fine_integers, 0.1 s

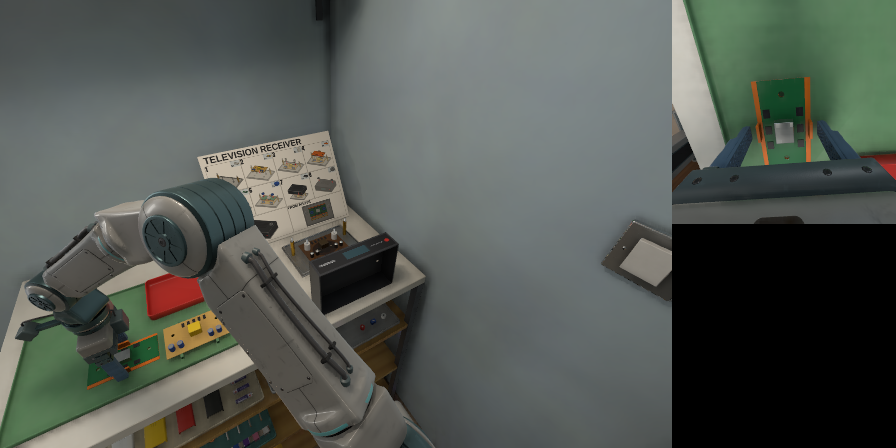R 518 340 874, 0 0 -100, 100 1 0, 86. Base. Camera 0 108 1484, 69 -39 -61, -49 -87 0
51805,34046,87387,22112,22293,-31,8630,0,0,0

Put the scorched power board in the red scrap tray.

51845,33925,91872,22109,22292,11,8630,9,0,3
